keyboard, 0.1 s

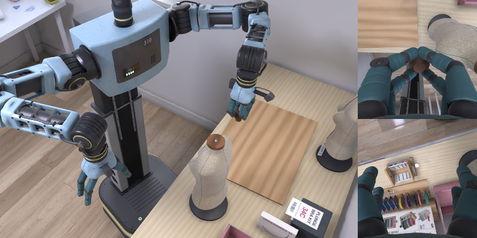R -207 811 504, 0 100 0, 75 0 66, 112, tips 19 -66 131, 19 66 131, -19 66 131, -19 -66 131. L 195 797 756, 0 100 0, -54 0 -84, 0, tips 20 7 129, 19 -5 129, -19 -8 130, -19 14 131. Base. Camera 1996, 0 74 68, 100 0 0

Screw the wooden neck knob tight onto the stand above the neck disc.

L> a13 r6 s17
